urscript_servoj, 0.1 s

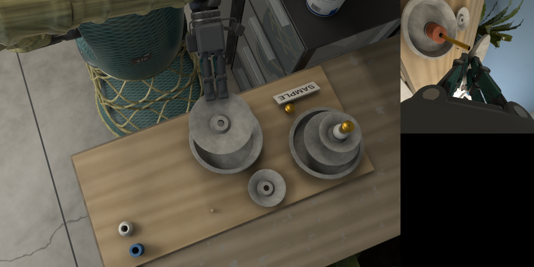R joints 147 5 85 133 92 92 42, 431 135 1043, 82 -14 -55, 55 -8 83, 10. Torso joints 427. Camera 707 4 1800, -25 8 -97, 33 94 0
servoj([2.5617, 0.0933, 1.4831, 2.3188, 1.6088, 1.6133, 0.7335])
rq_move(233)
set_torso([0.427])

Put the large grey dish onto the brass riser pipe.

servoj([2.5594, 0.0695, 1.4960, 2.3074, 1.5879, 1.5933, 0.7313])
rq_move(255)
